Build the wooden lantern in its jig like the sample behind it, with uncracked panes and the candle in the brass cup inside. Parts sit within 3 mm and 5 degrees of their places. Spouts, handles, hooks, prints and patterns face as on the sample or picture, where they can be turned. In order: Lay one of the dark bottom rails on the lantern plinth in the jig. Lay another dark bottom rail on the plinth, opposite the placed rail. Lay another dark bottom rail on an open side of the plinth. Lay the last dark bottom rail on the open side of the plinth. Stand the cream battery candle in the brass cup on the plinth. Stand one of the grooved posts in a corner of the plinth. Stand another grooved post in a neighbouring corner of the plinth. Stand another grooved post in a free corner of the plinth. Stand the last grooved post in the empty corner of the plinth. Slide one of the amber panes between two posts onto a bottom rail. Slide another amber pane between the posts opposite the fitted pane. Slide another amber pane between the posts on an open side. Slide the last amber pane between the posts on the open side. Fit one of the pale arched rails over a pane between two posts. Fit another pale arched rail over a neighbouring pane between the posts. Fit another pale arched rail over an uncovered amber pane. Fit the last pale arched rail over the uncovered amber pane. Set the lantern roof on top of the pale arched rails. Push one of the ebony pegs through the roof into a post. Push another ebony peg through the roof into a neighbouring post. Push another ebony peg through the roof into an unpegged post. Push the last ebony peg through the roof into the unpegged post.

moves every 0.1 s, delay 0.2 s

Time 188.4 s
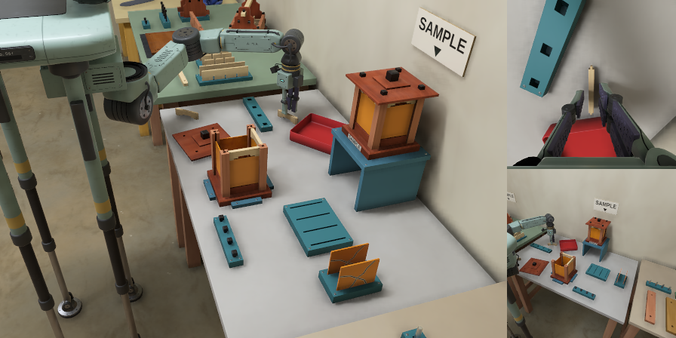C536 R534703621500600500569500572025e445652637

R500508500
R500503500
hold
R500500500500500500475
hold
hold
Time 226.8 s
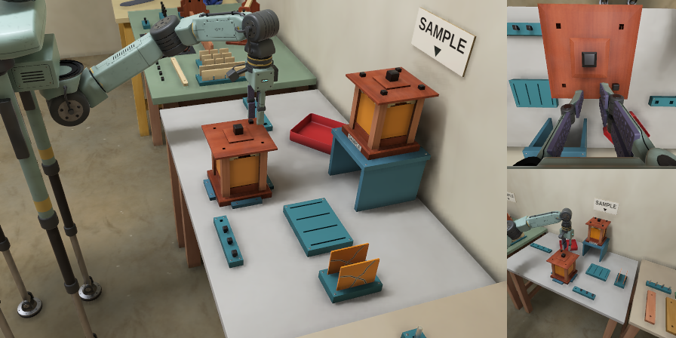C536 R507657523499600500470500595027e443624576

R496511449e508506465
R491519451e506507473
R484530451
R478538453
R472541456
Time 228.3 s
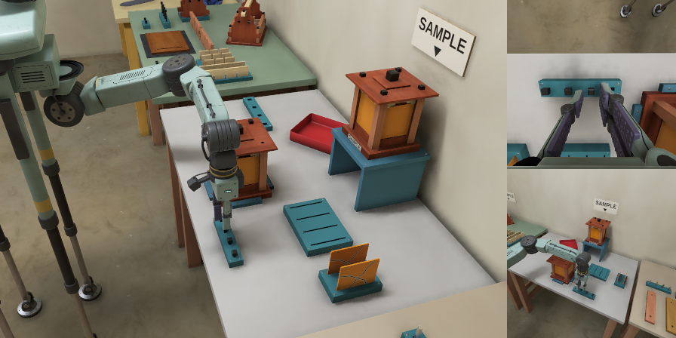C536 R485699469500600500471500596027e452641553

hold
R501505501500499500500
R502510501
R502511500
R500509500
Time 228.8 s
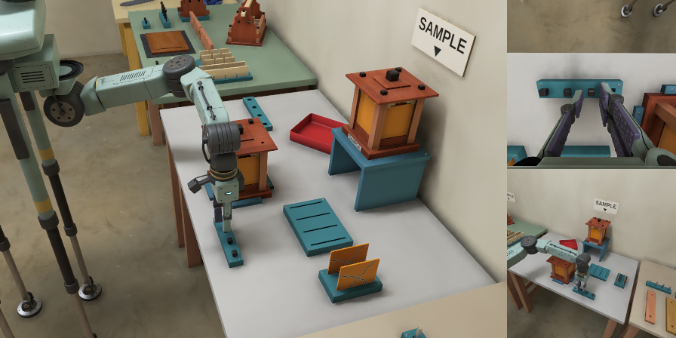C536 R486701469500600500470500595027e453642553

R499505500
R500502500
hold
R500500500500500500480
hold
hold
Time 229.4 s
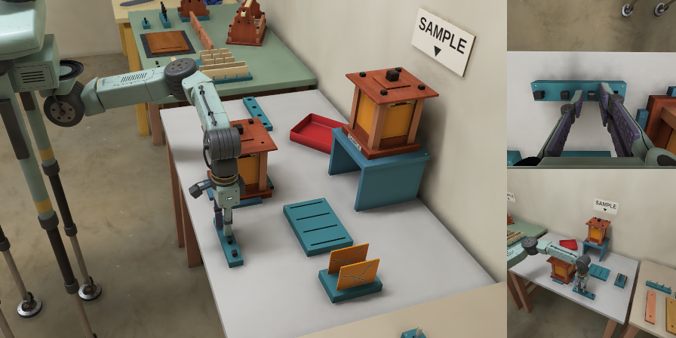C536 R486704469500600500470500595027e453643553

hold
hold
hold
hold
hold
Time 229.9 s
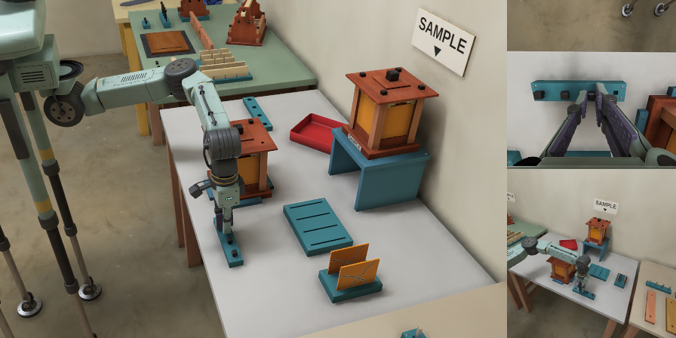C536 R486704469500600500470500595012e453643553

hold
hold
R500494500
R500486500
R500472500e496484498
R500461500e494479496
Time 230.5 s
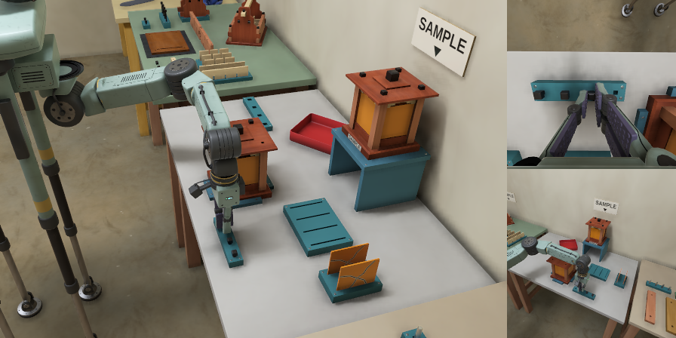C536 R486702469500600500470500595012e453642553

R500451500e492477496
R499448502e492477495
R498446511e491476502
R497447522e490475513
R495452537e489477527
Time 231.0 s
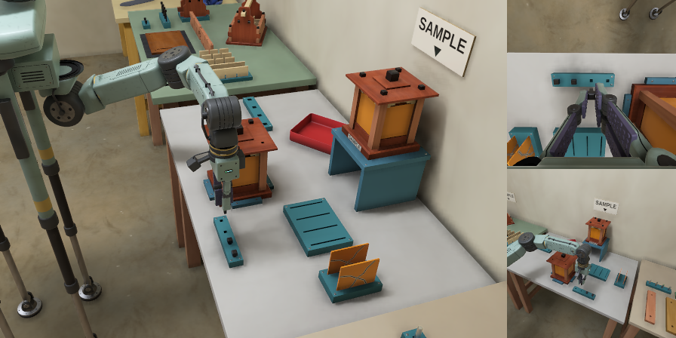C536 R485678470500600500470500595012e449630552

R493457549e487478540
R491471556e487485548
R491484558e487491551
R491493560e485497554
R491498560e483501553
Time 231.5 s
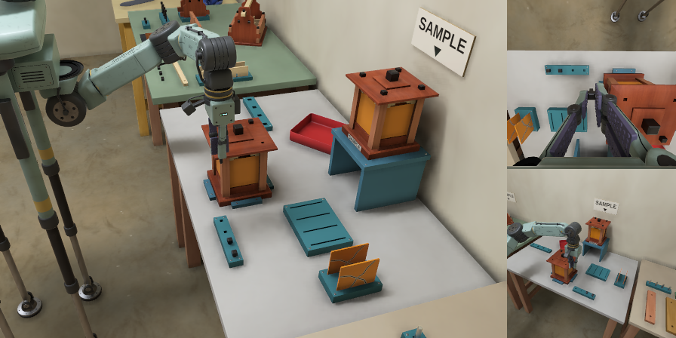C536 R482657493501600500470501595012e442620574

R491502559e481504550
R492504556e479506547
R493506547501500500500
R494508535
R497508521
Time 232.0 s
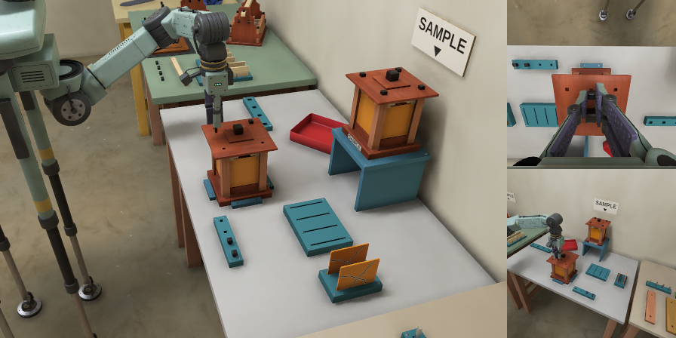C536 R477656524501600500470501595012e431622600

R499505509
hold
hold
hold
hold
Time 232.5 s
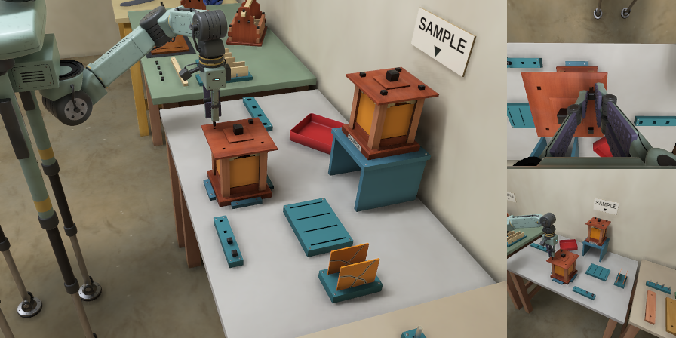C536 R475659532501600501470500595012e429624605

R501503500
R501507500
R500508499
R500508499
R500509499
R501510500
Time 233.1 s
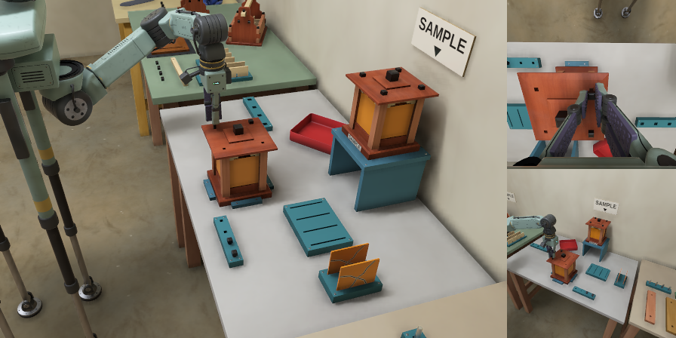C536 R475662532501600500470500595012e429625605

R501510500
R500509500
R500506500
hold
hold
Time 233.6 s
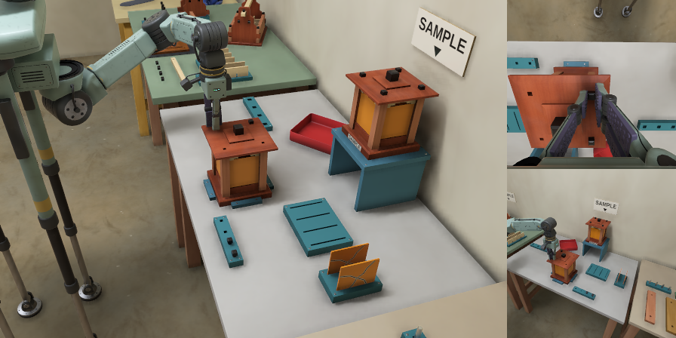C536 R476666531501600500470500595012e430628606

R500502500500500500510
R500502500500500500507
hold
R500500500
R500499500
R500496500e498495499
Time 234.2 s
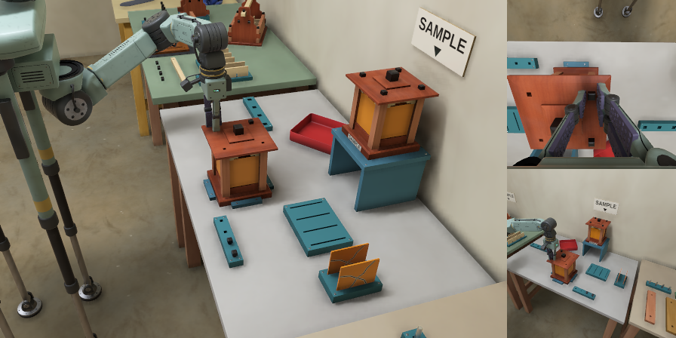C536 R476666531501600500470500595019e430628606

R500493500
R500493501499500501500
R500495501
hold
hold
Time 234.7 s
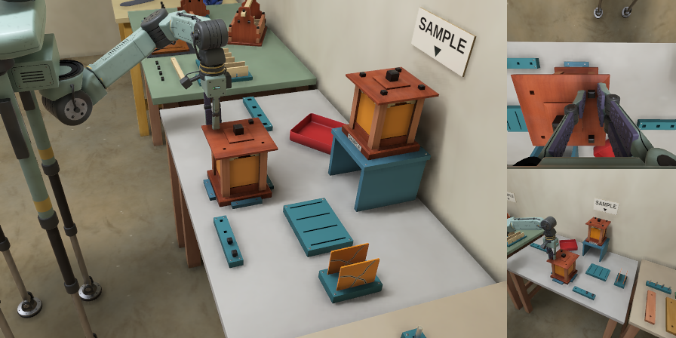C536 R476663532500600500470500595019e429626606

R500500500500500500481
hold
hold
hold
hold
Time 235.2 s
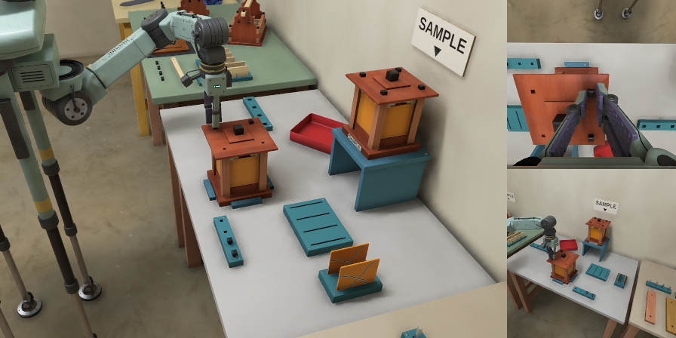C536 R476663532500600500470500595007e429626606

hold
R500501500
R500505500
R500510500
R500512500
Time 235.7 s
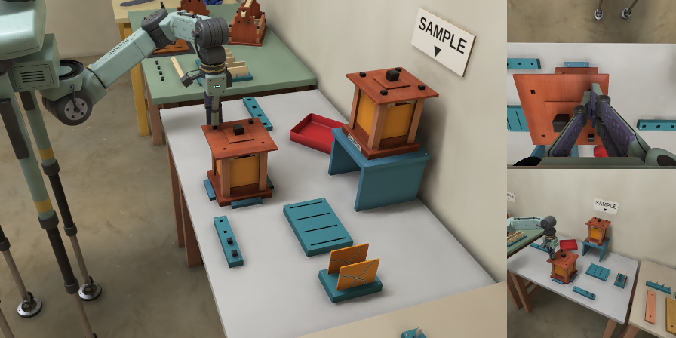C536 R476664532500600499470500595000e430627606

R500515500
R501516500
R501515500501500501500
R501513500
R501509500
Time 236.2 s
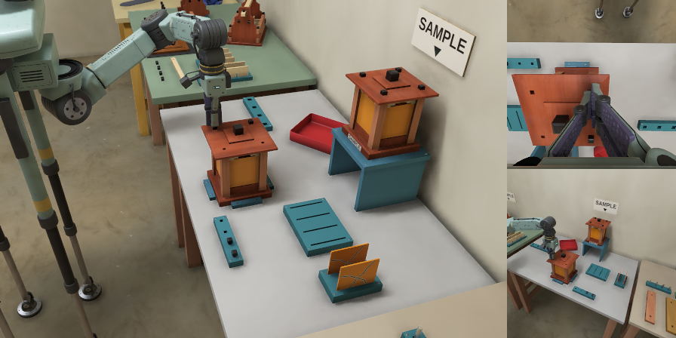C536 R475664532501600499470501595000e430627606

R501507500
R501505500
R501504500
hold
hold
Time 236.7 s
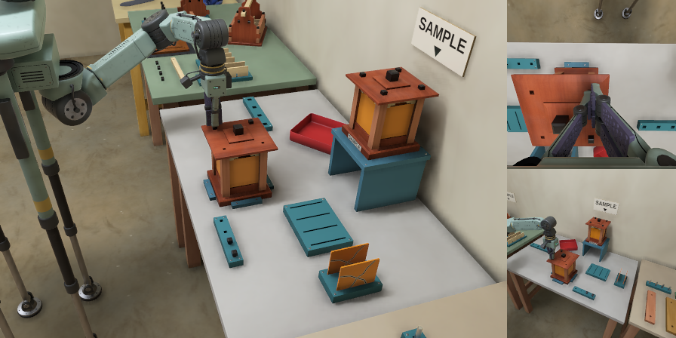C536 R475664532500600500470500595000e430627606

R500501500
R501498500500500500521
R501491496500502500500
R501486490500506500500e503491489
R503489478500513500500
R506494467500521500500
R508498456500528500500
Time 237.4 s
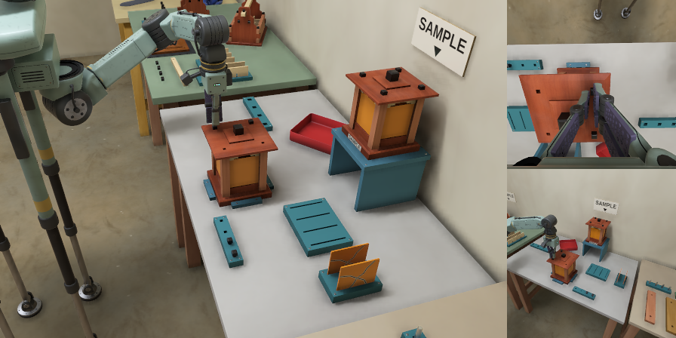C536 R476660529500600500476500597014e432625601

R509499448500532499500e525504454
R509500445500533499500e522503451
R509502443500535499500e520505448
R509508444500535500500e517509448
R510515444499535500500e515513448
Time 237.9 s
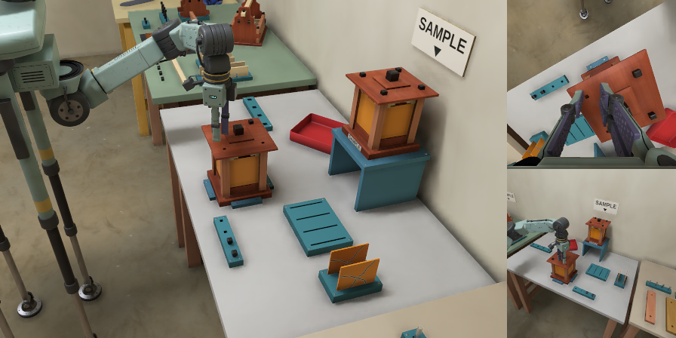C536 R481659503499600500530500595027e445627577

R510525446499533499500e512517452
R510534444499534499500e510521452
R509541447499533499500e508524454
R509543452499530499500e505524457
R507543464499523499500e503523470
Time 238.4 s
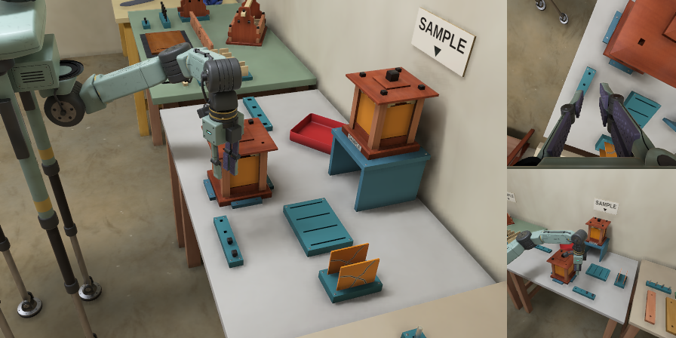C536 R486671473499600500581501558027e451637549

R504542475499516499500e503522482
R503540488499508499500e504520495
R502536496
R501525500
R500516500
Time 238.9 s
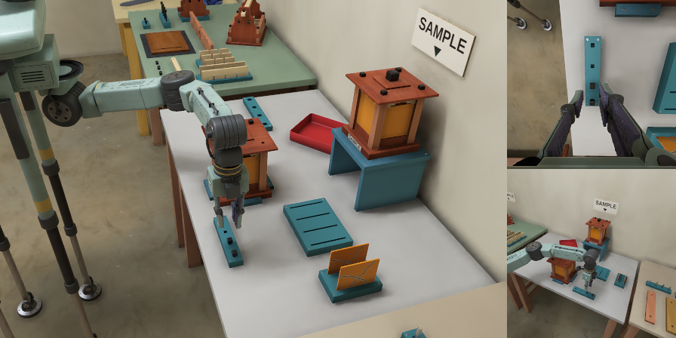C536 R489693458499600500596500530027e453648540

hold
R500502500
hold
hold
R500505500
R501510501
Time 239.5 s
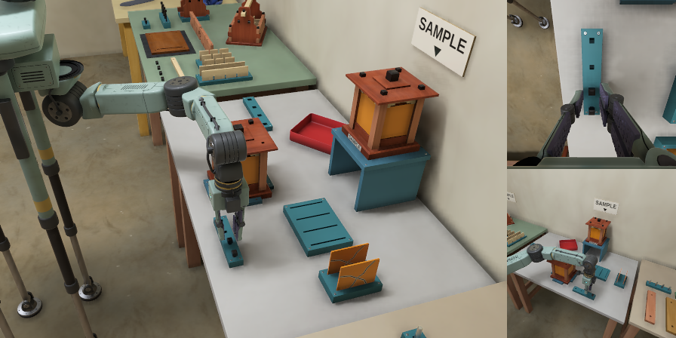C536 R489699458500600500595500530027e453651541

R501512501
R500509500
R499505500
R500502500
hold
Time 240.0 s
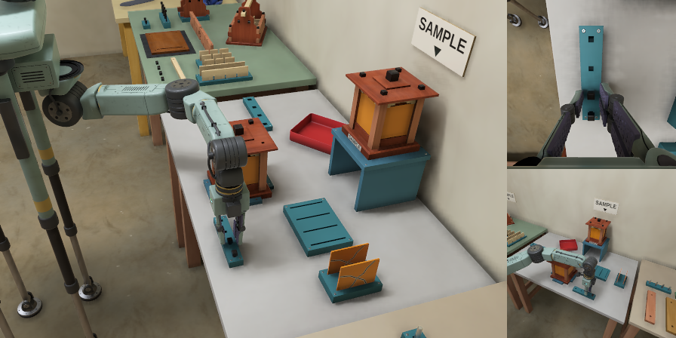C536 R489704458500600500595500530027e454653541

R500500500500500500480
hold
hold
hold
hold
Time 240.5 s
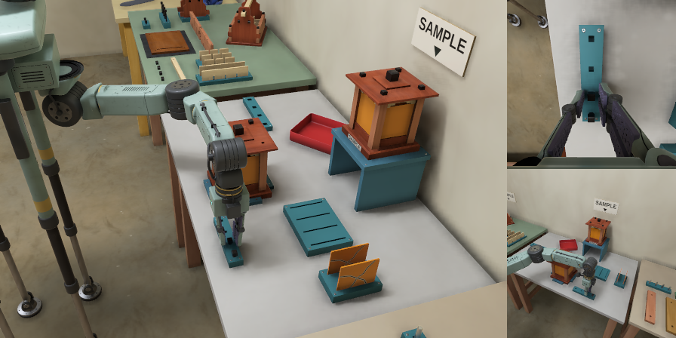C536 R489704459500600500595500530018e454653541

hold
hold
hold
hold
hold
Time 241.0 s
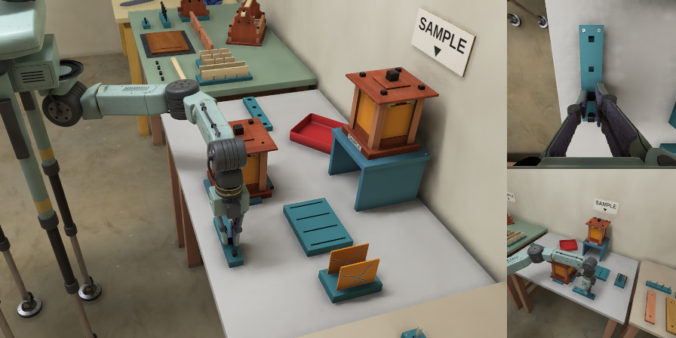C536 R489704459500600500595500530012e454653541

R500496500
R500492500
R500485499
R500478500e497485498
R502470504
R504463511
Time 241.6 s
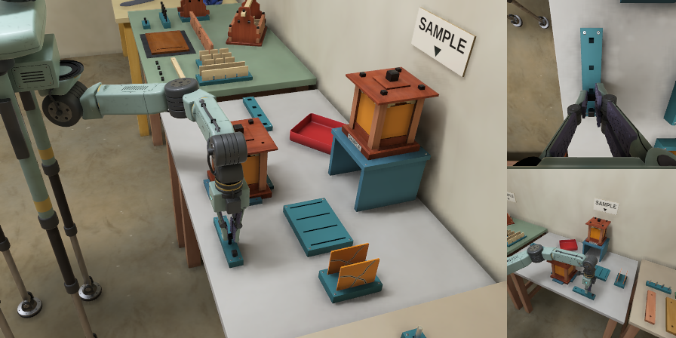C536 R489698458500600500595500530012e453650541

R508461522
R512461532
R515460540e497479525
R516460544e496478525
R516460545e495480523
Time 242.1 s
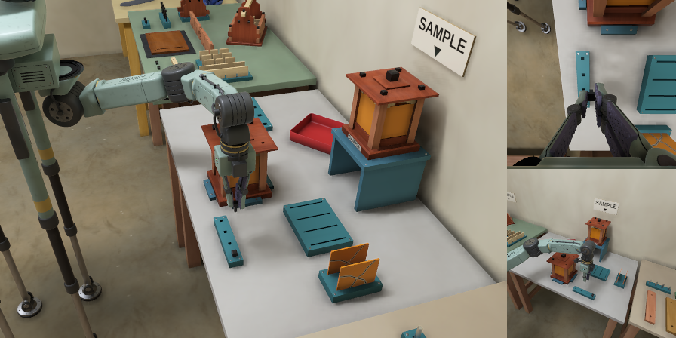C536 R494677472500600499595500530012e452640549

R517462545e494482521
R517466545
R517473546501499500500
R516485544
R516494544
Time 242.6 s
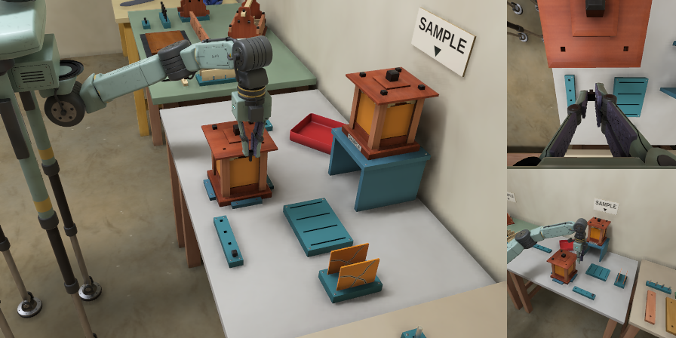C536 R503658497500600499595500530012e449631561

R513503536e497500522
R510508527
R506507516
R503505507
R501502501
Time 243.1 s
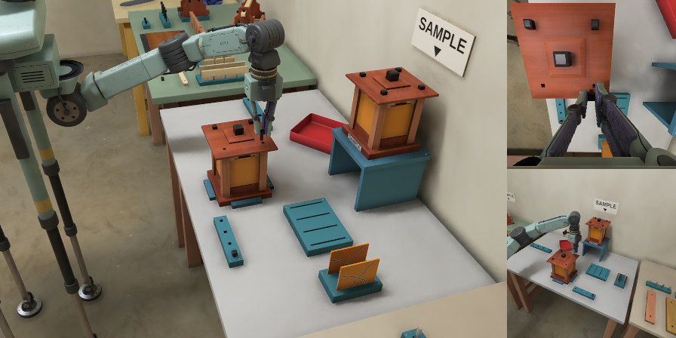C536 R509658514500600500595500531012e448632571

hold
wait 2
R500503500
R501507500
R501508500500501500500
R500508500
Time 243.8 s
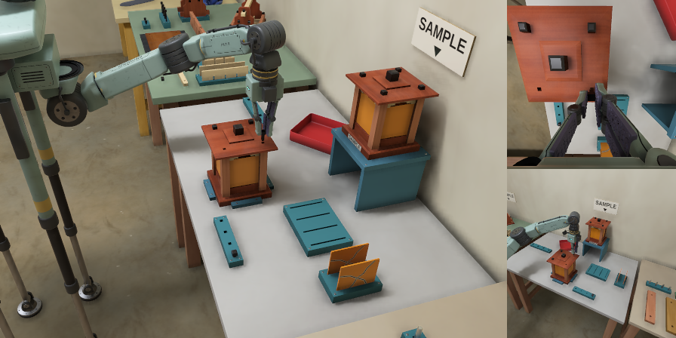C536 R509660514500600500595500531012e448633572

R500509500
R500510500
R500510500
R500510500
hold
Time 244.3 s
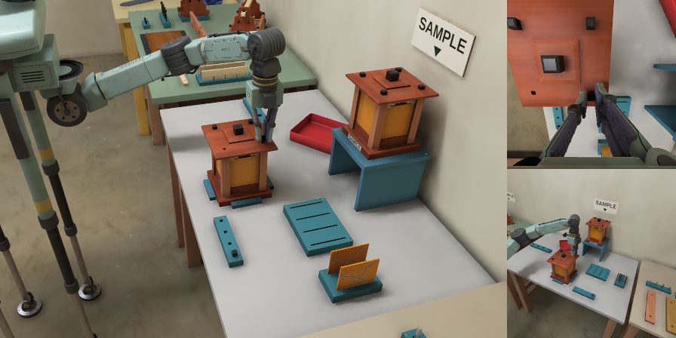C536 R509664514500600500595500530012e449635574

hold
hold
R500502500500500500510
R500502500500500500507
hold
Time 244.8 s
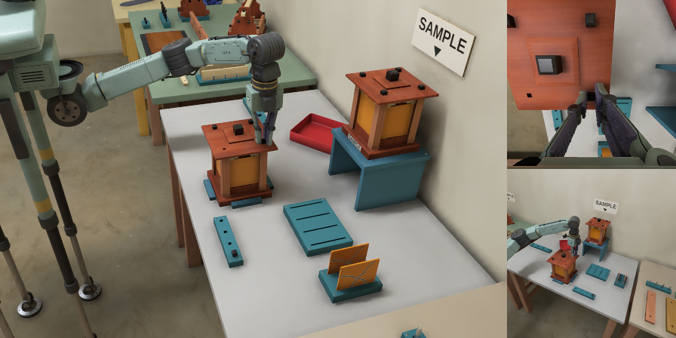C536 R509666514500600500595500530012e449636574

hold
R501499500
R501496500
R501493499
R500492499
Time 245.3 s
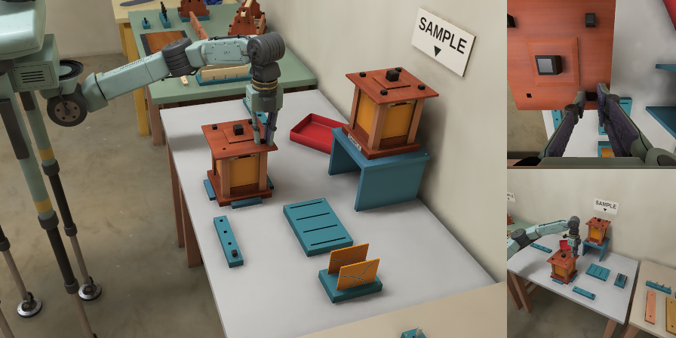C536 R509666514500600500595500530019e449636574

R501495499
R501498500
hold
hold
R500500500500500500481
